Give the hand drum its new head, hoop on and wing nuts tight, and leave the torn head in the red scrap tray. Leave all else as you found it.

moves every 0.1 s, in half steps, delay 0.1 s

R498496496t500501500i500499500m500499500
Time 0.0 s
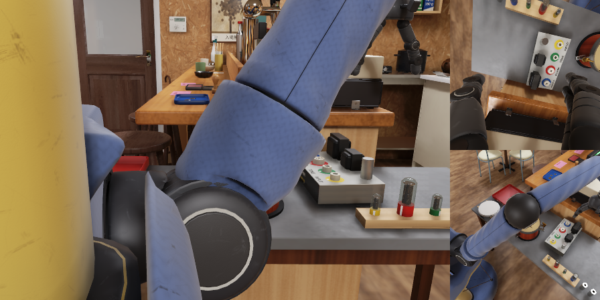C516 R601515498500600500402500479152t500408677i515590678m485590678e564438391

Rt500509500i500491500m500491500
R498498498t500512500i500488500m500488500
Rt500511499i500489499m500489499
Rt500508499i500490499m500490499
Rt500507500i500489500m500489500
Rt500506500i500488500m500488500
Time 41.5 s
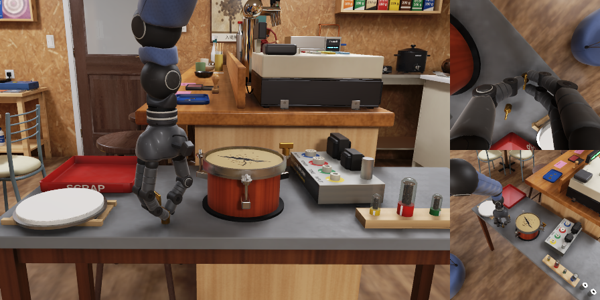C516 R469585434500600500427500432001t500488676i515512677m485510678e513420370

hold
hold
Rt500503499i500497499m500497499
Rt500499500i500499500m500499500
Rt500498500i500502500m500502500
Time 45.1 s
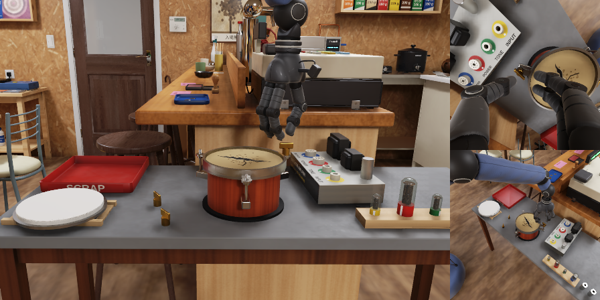C516 R536552475499600500426499432032t500472676i515526678m485527678e506414377

R508504503
R502502500
R500500498
hold
hold
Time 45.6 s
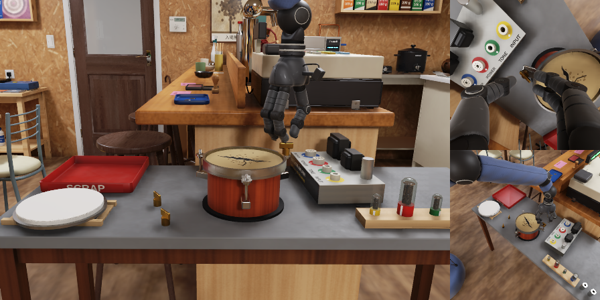C516 R538553476500600500426500432032t500472676i515526678m485527678e506415378

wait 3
R493498470
R487500447
R487498443
R488500455
R494512480
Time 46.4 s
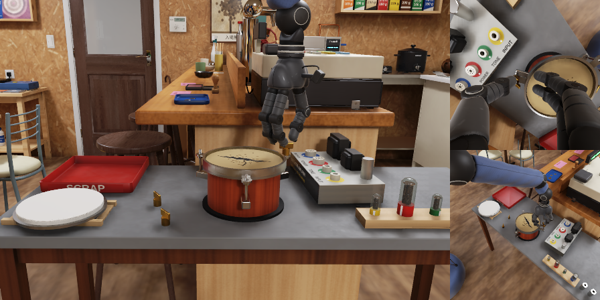C516 R535554466500600501426500432032t500472676i515526678m485527678e508410370

R500522504
R512518525
R519502538
R502494544
R477494540
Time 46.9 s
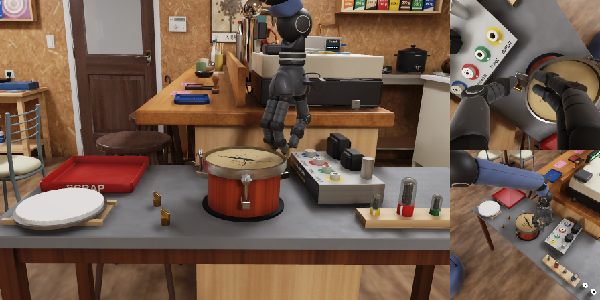C516 R538557472500600500426500432030t500474676i515526678m485527678e508416377

R456496522
R446496499t500499501
R453494472
R472494452
R498496448500500500500
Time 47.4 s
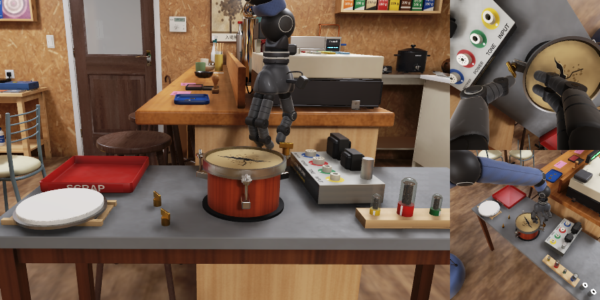C516 R527557473500600500426500432035t500469678i515526678m485527678e508413374

R524496454t500504499
R542498474
R552498500
R544498526
R526498542
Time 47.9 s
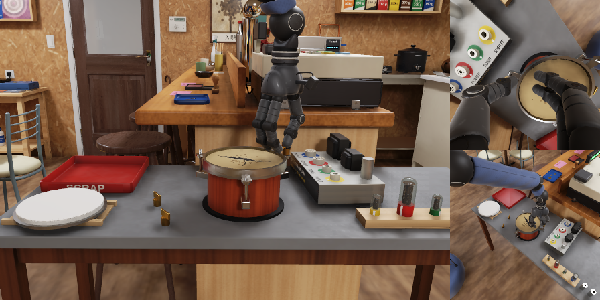C516 R536557468500600500427500432028t500476676i515526678m485527678e508413373

R498496546t500495501
R471494541
R451494518t500495501
R445496493
R457496468
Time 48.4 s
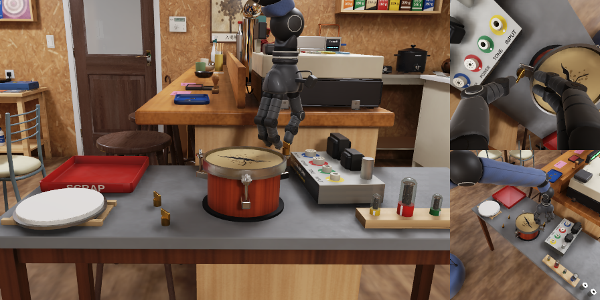C516 R531557476500600500426500433035t500469677i515526678m485527678e507415377

R474496450t500502500
R502496448
R526496456t500504499
R544498480t500504499
R553496506
